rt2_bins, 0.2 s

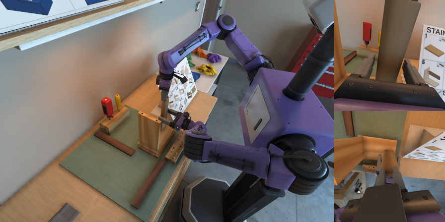R 506 -163 288, -1 0 -100, -2 -100 0, 21. L 498 -161 159, 95 -32 0, -32 -95 0, 72. Base. Camera 424 537 874, 6 -71 -70, -98 -17 9

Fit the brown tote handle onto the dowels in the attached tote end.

0 128 128 128 128 128 128 197 128 128 128 128 128 128 61 128 128 128
